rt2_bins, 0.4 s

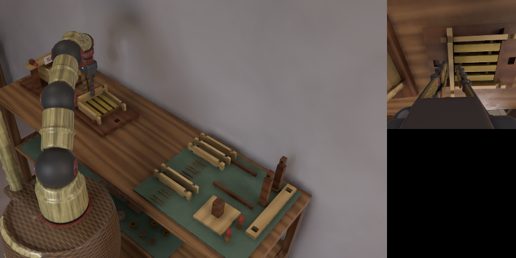R 602 567 890, 0 3 -100, -7 -100 -3, 24. Base. Camera -428 -868 2161, 60 45 -66, 64 -77 5

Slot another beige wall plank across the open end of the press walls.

0 130 114 152 127 129 124 209 128 128 128
